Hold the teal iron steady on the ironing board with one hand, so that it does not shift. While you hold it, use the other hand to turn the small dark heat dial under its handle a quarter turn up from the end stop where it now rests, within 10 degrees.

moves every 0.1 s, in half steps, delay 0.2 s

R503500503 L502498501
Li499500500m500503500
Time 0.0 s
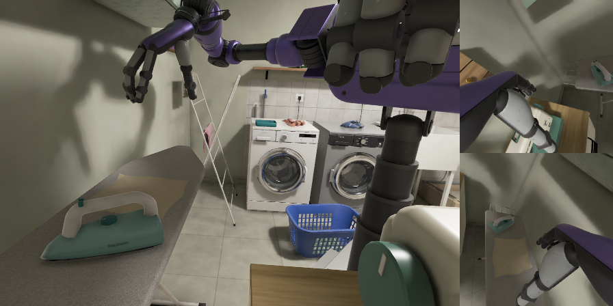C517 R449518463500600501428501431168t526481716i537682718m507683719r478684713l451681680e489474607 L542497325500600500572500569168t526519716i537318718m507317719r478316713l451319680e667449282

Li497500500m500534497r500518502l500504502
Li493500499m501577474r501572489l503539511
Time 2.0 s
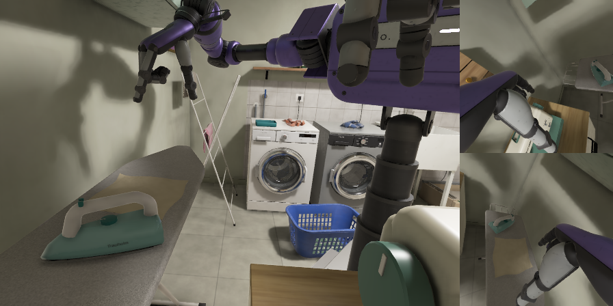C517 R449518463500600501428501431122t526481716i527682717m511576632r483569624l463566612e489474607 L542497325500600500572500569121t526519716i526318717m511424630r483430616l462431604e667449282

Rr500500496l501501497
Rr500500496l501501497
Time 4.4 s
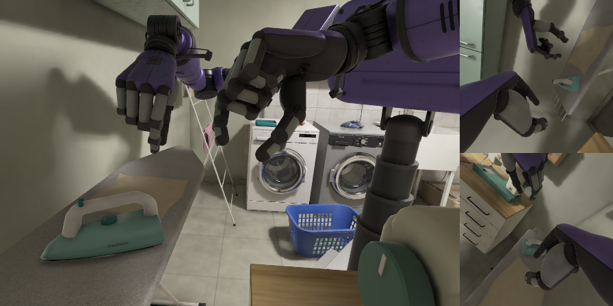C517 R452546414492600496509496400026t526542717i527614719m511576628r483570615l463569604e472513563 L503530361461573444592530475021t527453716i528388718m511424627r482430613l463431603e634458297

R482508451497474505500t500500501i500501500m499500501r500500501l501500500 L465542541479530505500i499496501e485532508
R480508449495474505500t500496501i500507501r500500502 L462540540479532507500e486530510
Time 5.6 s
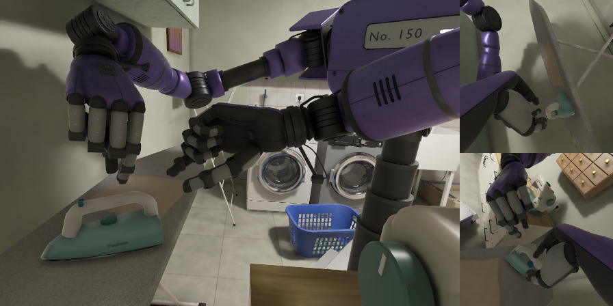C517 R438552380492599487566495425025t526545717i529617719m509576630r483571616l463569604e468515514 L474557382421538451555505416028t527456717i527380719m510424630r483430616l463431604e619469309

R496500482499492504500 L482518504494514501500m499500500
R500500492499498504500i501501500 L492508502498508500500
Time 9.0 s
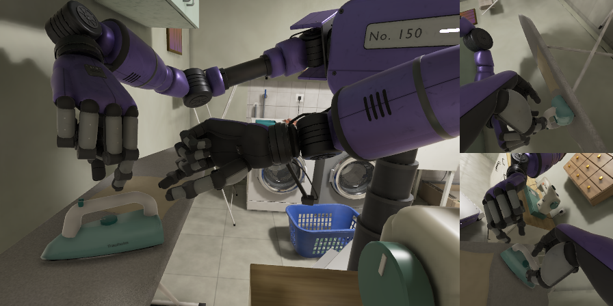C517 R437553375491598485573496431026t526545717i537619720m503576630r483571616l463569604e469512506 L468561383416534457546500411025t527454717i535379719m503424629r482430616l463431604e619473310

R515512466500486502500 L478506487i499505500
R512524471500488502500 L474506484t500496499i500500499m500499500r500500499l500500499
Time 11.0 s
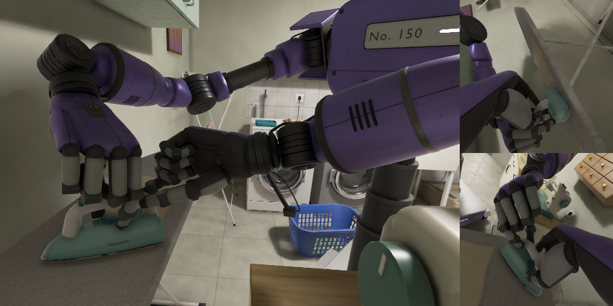C517 R439570367492598484579496439026t526545717i537619720m503576630r483571616l463569604e472518497 L458565377416534457546500411003t528435715i530389717m510424612r483428600l462428591e617478312

Lt499510502i497496502m501499503r500498501l501500502
Lt500511502i498501501m500501514r500502513l501504511
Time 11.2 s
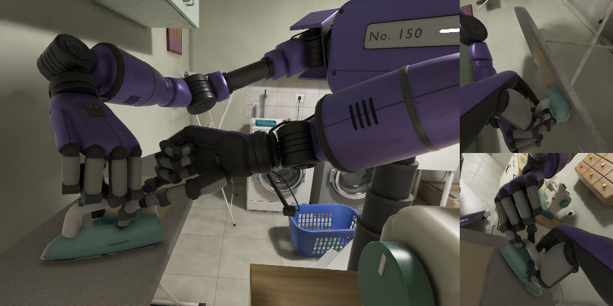C517 R439571367492598484579497439026t526545717i537619720m503576630r483571616l463569604e472518497 L457565377416534457546500411010t527440716i528384718m511422610r483427598l462427589e617477312

Lr500503512
Lm500501510
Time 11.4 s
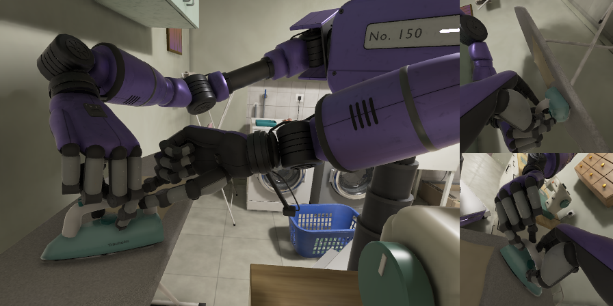C517 R439571367492598484579497439026t526545717i537619720m503576630r483571616l463569604e472518497 L457565377416534457546500411017t526446717i526383719m511423615r483427602l462429593e617477312

Li500502500r500500504l501500503
Lm500500504r500500504l501500503
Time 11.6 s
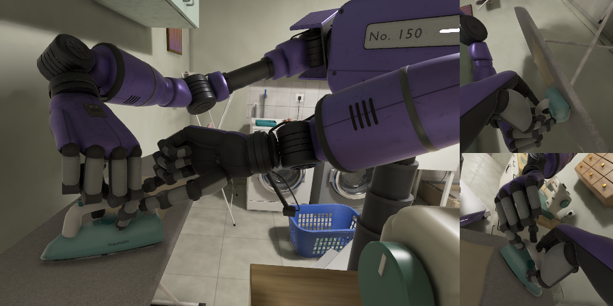C517 R439571367492598484579497439026t526545717i537619720m503576630r483571616l463569604e472518497 L457565377416534457546500411020t526450718i527384719m511424623r483429610l462431600e617477312

Lm500500504l501500503
Lm500500504r500500503l500500503
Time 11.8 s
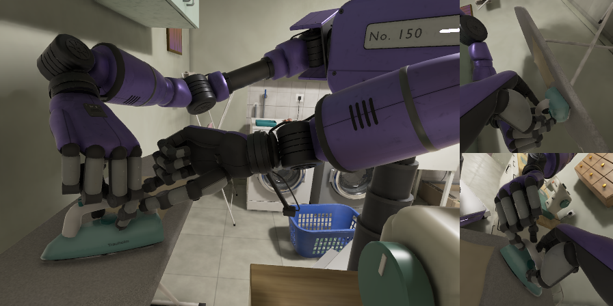C517 R439571367492598484579497439026t526545717i537619720m503576630r483571616l463569604e472518497 L457565377416534457546500411020t526450718i527384719m511424625r483429613l463431602e617477312

Lm500499504
hold
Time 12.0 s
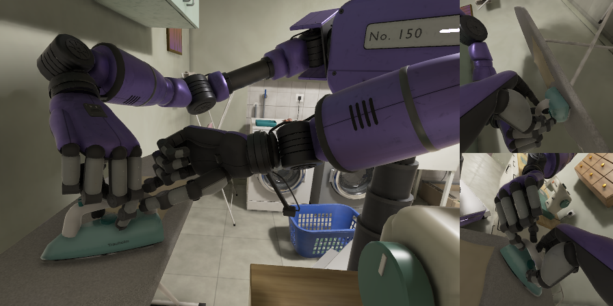C517 R439571367492598484579497439026t526545717i537619720m503576630r483571616l463569604e472518497 L457565377416534457546500411019t526450718i527385719m511425627r483429614l463432603e617477312

Rr499500500 Lm499499502
Ll501500500
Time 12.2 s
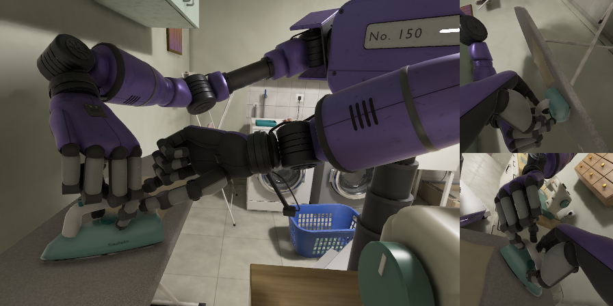C517 R439571367492598484579497439026t526545717i537619720m503576630r483571616l463569604e472518497 L457565377416534457546500411020t526450718i527385719m511424629r483429615l462431604e617477312

hold
Li500501500m499500500
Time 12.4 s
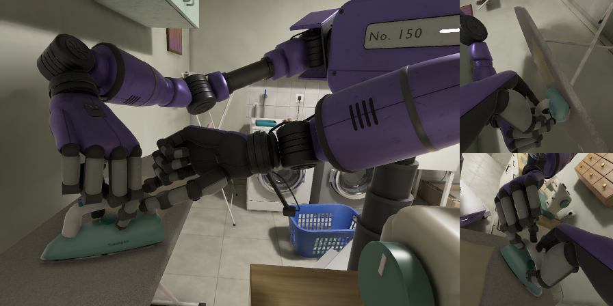C517 R439571367492598484579497439026t526545717i537619720m503576630r482570616l463569604e472518497 L457565377416534457546500411020t526450718i527385719m511424630r483429615l462431604e617477312

Li501501500
Rr501500500 Lm499500500
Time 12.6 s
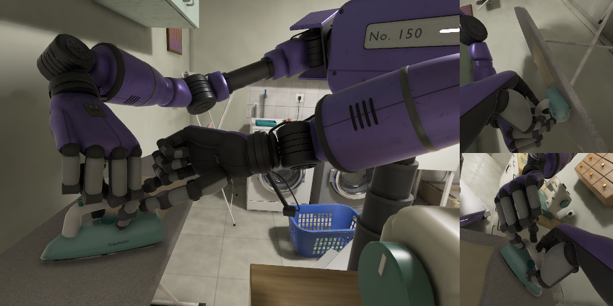C517 R439571367492598484579497439026t526545717i537619720m503576629r482570616l463569604e472518497 L457565377416534457546500411020t526450718i527385719m511424630r483429615l463431604e617477312

hold
Lm499500500
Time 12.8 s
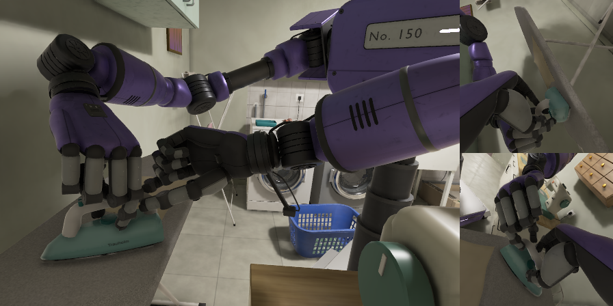C517 R439571367492598484579496439026t526545717i537619720m503576630r482570616l463569604e472518497 L457565377416534457546500411019t526450718i528385719m510424630r483429615l463431604e617477312

hold
Li501500500m499500500
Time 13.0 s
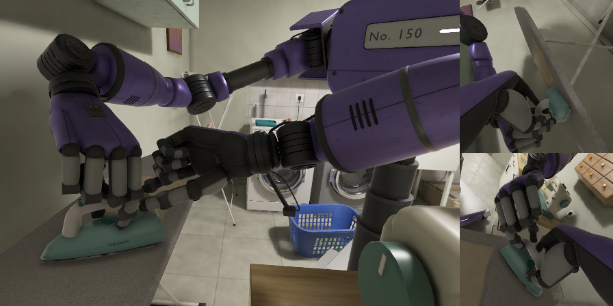C517 R439571367492598484579497439026t526545717i537619720m503576630r483571616l463569604e472518497 L457565377416534457546500411019t526450718i528386719m510424630r483429615l463431604e617477312

Lm498500500
hold
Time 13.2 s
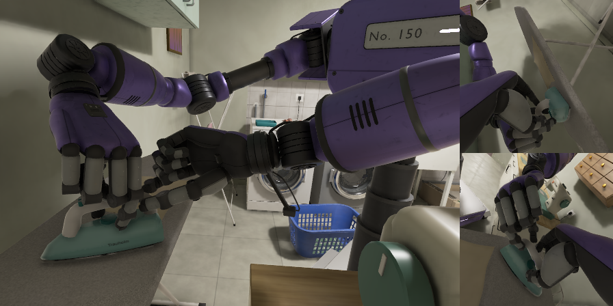C517 R439571367492598484579496439026t526545717i537619720m503576630r483571616l463569604e472518497 L457565377416534457546500411019t526450718i529386719m509424630r483429615l463431604e617477312

Li501500500m498500500
Li502499500m498500500
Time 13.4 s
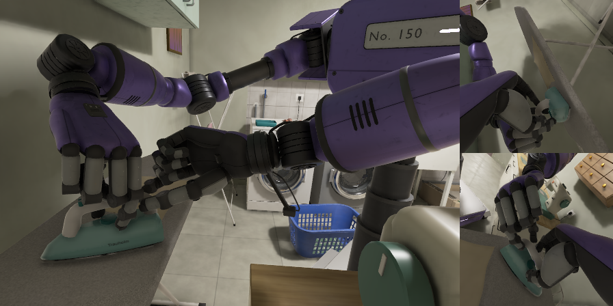C517 R439571367492598484579497439026t526545717i537619720m503576630r483571616l463569604e472518497 L457565377416534457546500411019t526450718i530386719m508424630r483429615l463431604e617477312

Li500499500m498500500
Li500499500m498500500
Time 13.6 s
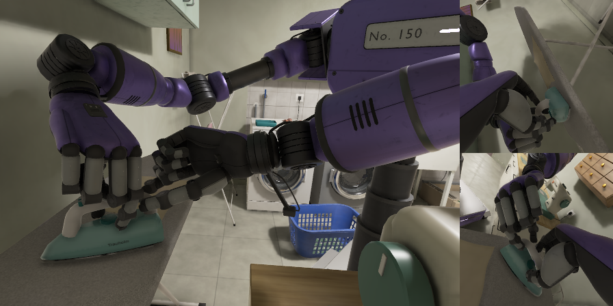C517 R439571367492598484579497439026t526545717i537619720m503576630r483571616l463569604e472518497 L457565377416534457546500411019t526450718i531386719m507424630r483429615l463431604e617477312

hold
Li500499500m498500500
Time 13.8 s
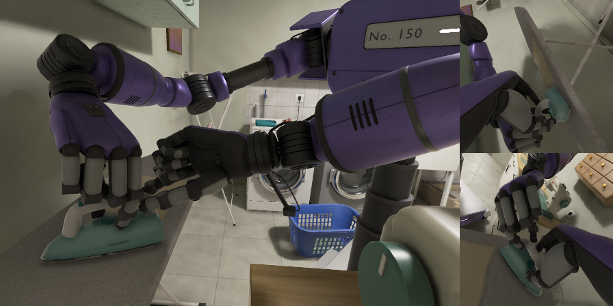C517 R439571367492598484579497439026t526545717i537619720m503576630r483571616l463569604e472518497 L457565377416534457546500411019t526451718i532386719m506424630r483429615l463431604e617477312

Li500499500m498500500
Rr499500500 Li501499500m497500500
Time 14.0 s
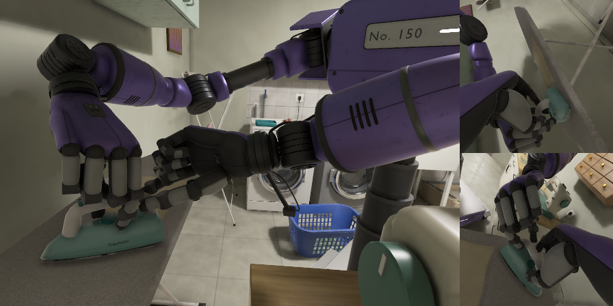C517 R439571367492598484579497439026t526545717i537619720m503576630r483571616l463569604e472518497 L457565377416534457546500411019t526451718i532386719m506423630r483429615l463431604e617477312

hold
Li501499500m497500500
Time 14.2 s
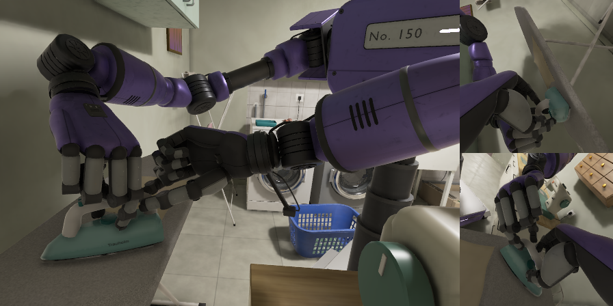C517 R439571367492598484579497439026t526545717i537619720m503576630r483571616l463569604e472518497 L457565377416534457546500411019t526451718i534387719m505423630r483429615l463431604e617477312

hold
hold
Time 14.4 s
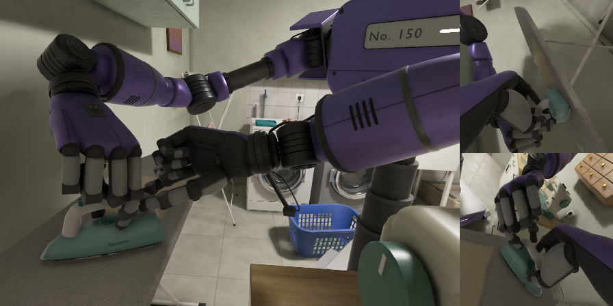C517 R439571367492598484579497439026t526545717i537619720m503576629r482570616l463569604e472518497 L457565377416534457546500411019t526451718i535387719m504423630r483429615l463431604e617477312

hold
Rr501500500
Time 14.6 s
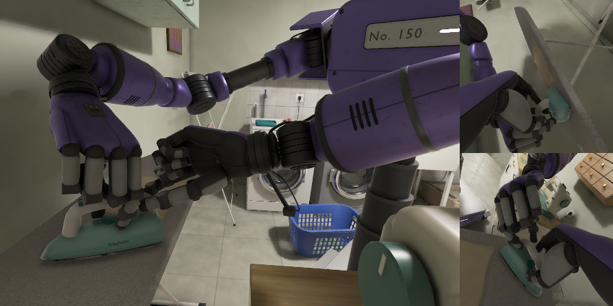C517 R439571367492598484579497439026t526545717i537619720m503576629r482570616l463569604e472518497 L457565377416534457546500411019t526451718i536386719m503423630r483429615l463431604e617477312

Lm499500500
hold
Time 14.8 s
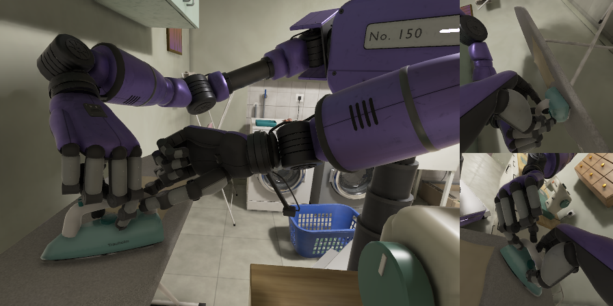C517 R439571367492598484579497439026t526545717i537619720m503576630r482570616l463569604e472518497 L457565377416534457546500411019t526451718i536386719m503424630r483429615l463431604e617477312

hold
hold
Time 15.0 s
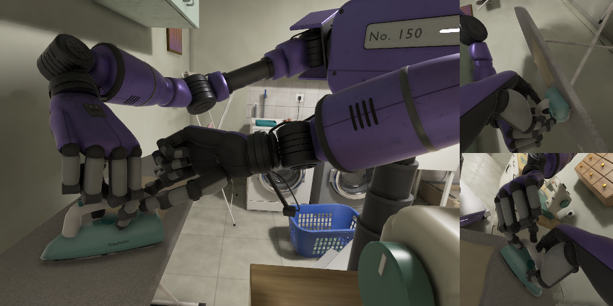C517 R439571367492598484579497439026t526545717i537619720m503576630r483571616l463569604e472518497 L457565377416534457546500411019t526451718i536386719m503424630r483429615l463431604e617477312

hold
hold
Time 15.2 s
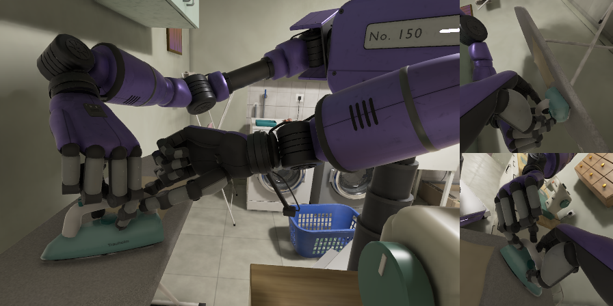C517 R439571367492598484579496439026t526545717i537619720m503576630r483571616l463569604e472518497 L457565377416534457546500411019t526451718i536386719m503424630r483429615l463431604e617477312

hold
Rr499500500
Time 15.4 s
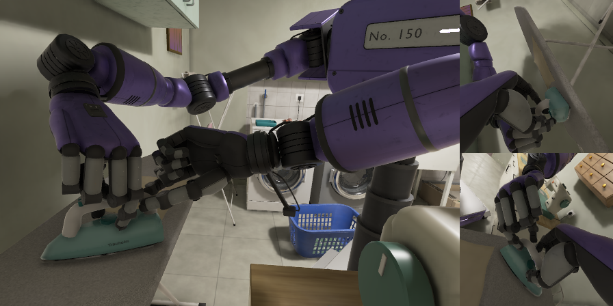C517 R439571367492598484579496439026t526545717i537619720m503576630r483571616l463569604e472518497 L457565377416534457546500411019t526451718i536386719m503424630r483429615l463431604e617477312

hold
hold
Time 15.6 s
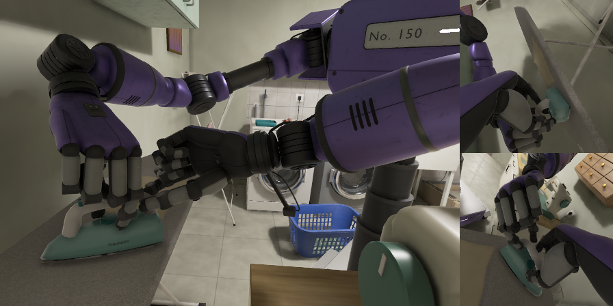C517 R439571367492598484579497439026t526545717i537619720m503576630r483571616l463569604e472518497 L457565377416534457546500411019t526451718i536386719m503424630r483429615l463431604e617477312

hold
hold
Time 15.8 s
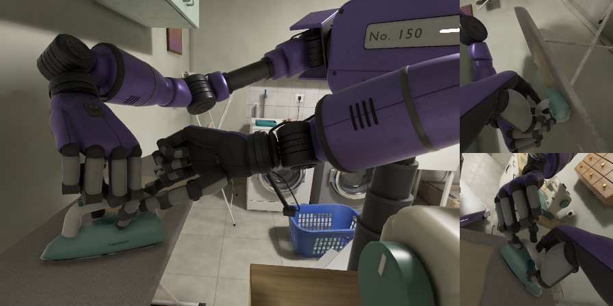C517 R439571367492598484579496439026t526545717i537619720m503576629r482570616l463569604e472518497 L457565377416534457546500411019t526451718i536386719m503424630r483429615l463431604e617477312

hold
Rr501500500
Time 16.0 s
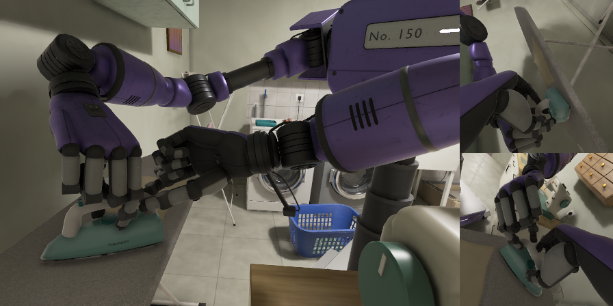C517 R439571367492598484579497439026t526545717i537619720m503576629r482570616l463569604e472518497 L457565377416534457546500411019t526451718i536386719m503424630r483429615l463431604e617477312

hold
hold
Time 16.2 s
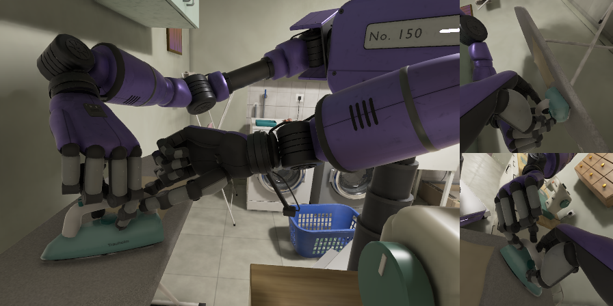C517 R439571367492598484579497439026t526545717i537619720m503576629r482570616l463569604e472518497 L457565377416534457546500411019t526451718i536386719m503424630r483429615l463431604e617477312

hold
Lr499500500
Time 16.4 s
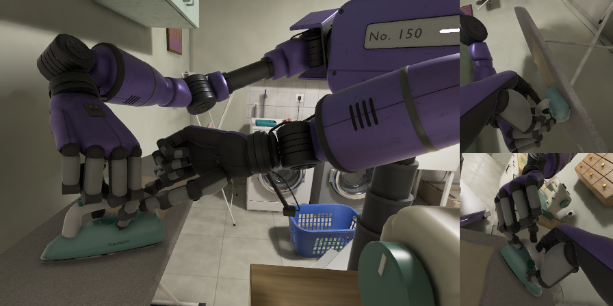C517 R439571367492598484579496439026t526545717i537619720m503576630r483571616l463569604e472518497 L457565377416534457546500411019t526451718i536386719m503424630r483429615l463431604e617477312

hold
Rr499500500
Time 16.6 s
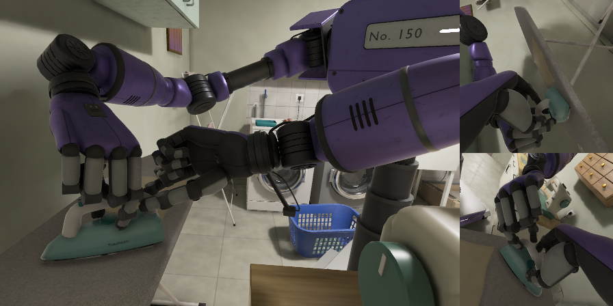C517 R439571367492598484579497439026t526545717i537619720m503576630r483571616l463569604e472518497 L457565377416534457546500411019t526451718i536386719m503424630r483429615l463431604e617477312

hold
hold
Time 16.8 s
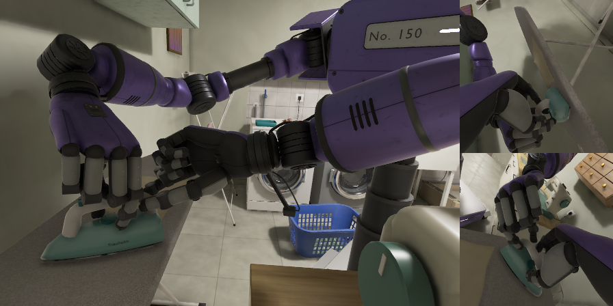C517 R439571367492598484579497439026t526545717i537619720m503576630r483570616l463569604e472518497 L457565377416534457546500411019t526451718i536386719m503424630r482429615l463431604e617477312

hold
Lr501500500
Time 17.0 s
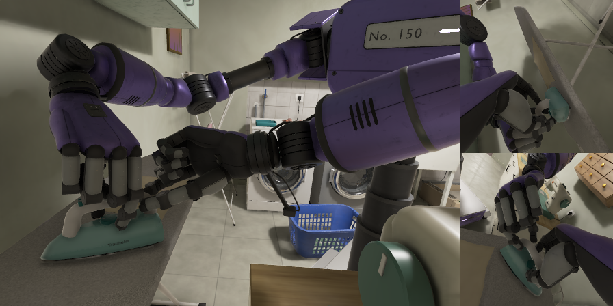C517 R439571367492598484579496439026t526545717i537619720m503576629r482570616l463569604e472518497 L457565377416534457546500411019t526451718i536386719m503424630r482429615l463431604e617477312

hold
Rr501500500
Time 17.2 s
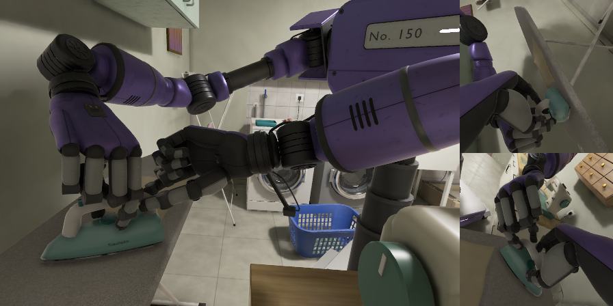C517 R439571367492598484579497439026t526545717i537619720m503576629r482570616l463569604e472518497 L457565377416534457546500411019t526451718i536386719m503424630r482429615l463431604e617477312

hold
hold
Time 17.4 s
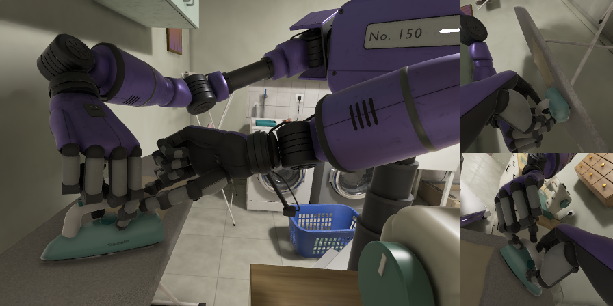C517 R439571367492598484579496439026t526545717i537619720m503576629r482570616l463569604e472518497 L457565377416534457546500411019t526451718i536386719m503424630r483429615l463431604e617477312

R501498506500496500500 L498498509500496502500
R500498508500492500500 L495498515500492502500
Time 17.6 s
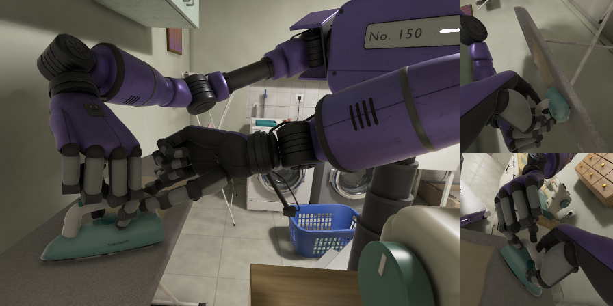C517 R439571367492598484579497439026t526545717i537619720m503576630r483570616l463569604e472518497 L457565377416534457546500411019t526451718i536386719m503424630r483429615l463431604e617477312

L497500515
Rr499500500 L500498508498496500500
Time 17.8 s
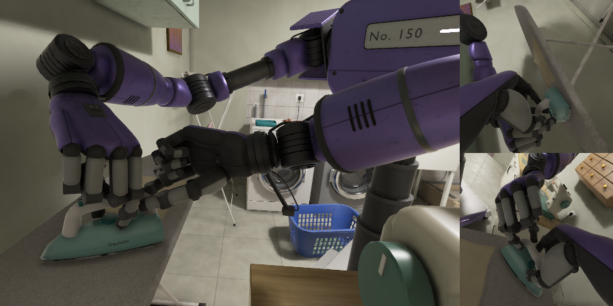C517 R439571368492598484581496441026t526545717i537619720m503576630r483570616l463569604e472517497 L457565378417533455548501412019t526451718i536386719m503424630r483429615l463431604e615478314

hold
hold
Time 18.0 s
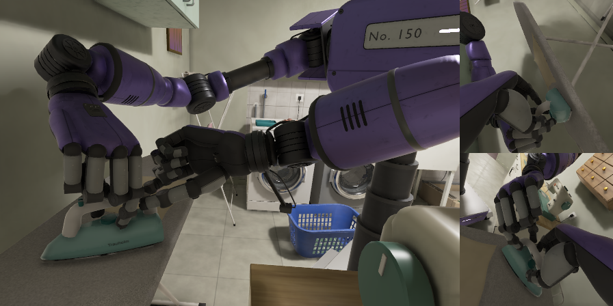C517 R439571368493598483581496442026t526545717i537619720m503576630r483570616l463569604e472517496 L456565379418533454549500413019t526451718i536386719m503424630r483429615l463431604e614478315

hold
Lr499500500
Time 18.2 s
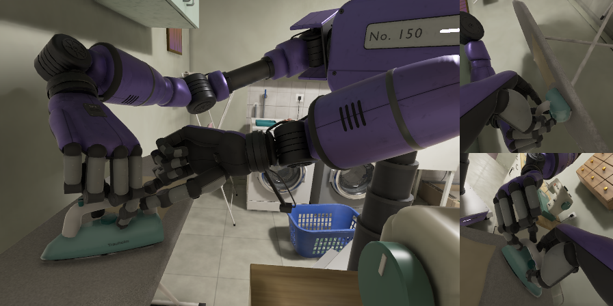C517 R439571368493598484581496442026t526545717i537619720m503576629r482570616l463569604e472517496 L457565379418533453549500413019t526451718i536386719m503424630r483429615l463431604e614478315

L502500501
L503502503
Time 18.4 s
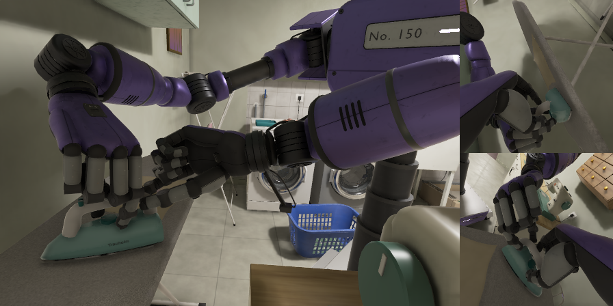C517 R439571368493598484581496442026t526545717i537619720m503576629r482570616l463569604e472517496 L457565379418533453549500413019t526451718i536386719m503424630r483429615l463431604e614478315

hold
hold
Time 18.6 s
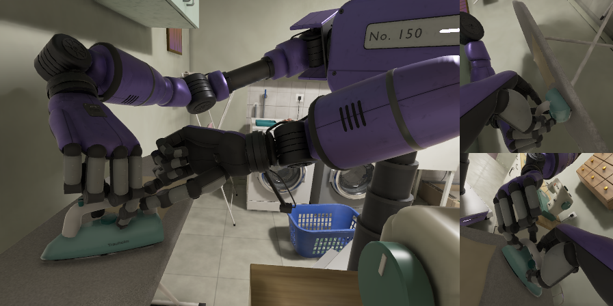C517 R439571368493598484581496442026t526545717i537619720m503576629r482570616l463569604e472517496 L457565379418533454549500413019t526451718i536386719m503424630r482429615l463431604e614478315

hold
Lr501500500
